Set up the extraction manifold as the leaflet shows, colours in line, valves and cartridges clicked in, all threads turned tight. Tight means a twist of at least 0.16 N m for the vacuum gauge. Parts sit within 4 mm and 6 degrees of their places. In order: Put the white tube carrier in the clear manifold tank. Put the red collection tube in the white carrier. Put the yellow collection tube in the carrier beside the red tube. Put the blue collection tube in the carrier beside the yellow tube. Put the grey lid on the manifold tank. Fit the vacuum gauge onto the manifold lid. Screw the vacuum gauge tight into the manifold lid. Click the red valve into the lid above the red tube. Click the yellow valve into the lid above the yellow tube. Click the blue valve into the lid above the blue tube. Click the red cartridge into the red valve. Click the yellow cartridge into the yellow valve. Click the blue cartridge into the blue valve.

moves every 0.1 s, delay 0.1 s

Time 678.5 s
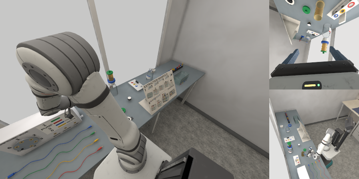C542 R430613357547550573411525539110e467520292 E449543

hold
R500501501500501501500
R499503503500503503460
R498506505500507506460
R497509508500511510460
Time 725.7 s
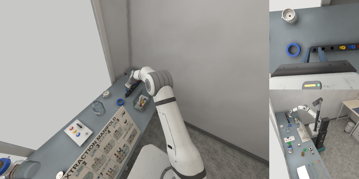C545 R480665412465591522553500585029e524563324 E533546

R501503500
hold
hold
hold
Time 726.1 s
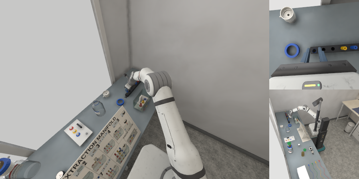C545 R480667413464591522553500585029e524564324 E533546

R500507499
R500515499501500501500
R500518499
R500515500
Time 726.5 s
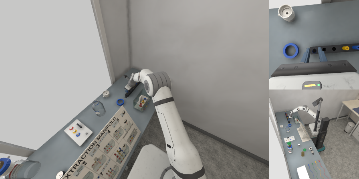C545 R480672412464590523553500585029e524566325 E533546

R500508500
R500503500
hold
R500500499500500500485
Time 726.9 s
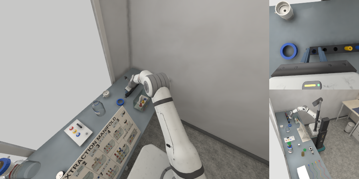C545 R480674412463590523553500585029e523567326 E533546

hold
hold
hold
hold
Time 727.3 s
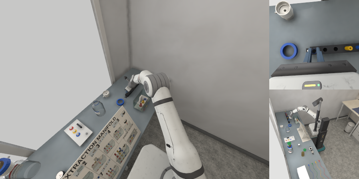C545 R480674412463590523553500585016e523567326 E533546

hold
R500491500
R501481500
R501472499
R504468498500501499500
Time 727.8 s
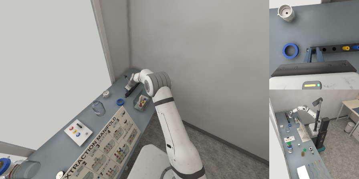C545 R480667412463590523553500585016e524563324 E533546

R514469493500502499500
R525471486500504500500
R535471482500505500500
R540470479499506500500
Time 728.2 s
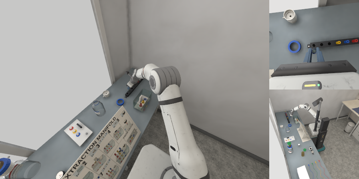C545 R489655407465590525557499582016e530551316 E533546

R543472478499507500500
R544476477500507500500
R546485476500507500500
R547495475499507500500
